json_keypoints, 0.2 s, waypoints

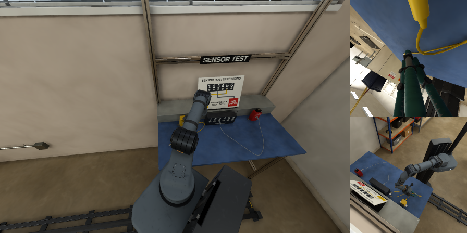R 308 -346 52, 29 65 -71, -28 -65 -71, 20. Base. Camera -11 105 892, 42 -54 -73, -79 -61 0
{"arm": {"points": [273.5, -423.6, 136.9, 313.5, -333.0, 66.2, 302.2, -358.8, 38.0]}, "base": [0.0, 0.0, 0.000]}

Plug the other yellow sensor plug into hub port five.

{"arm": {"points": [274.1, -420.0, 136.4, 314.4, -329.9, 65.3, 302.8, -355.7, 37.2]}}
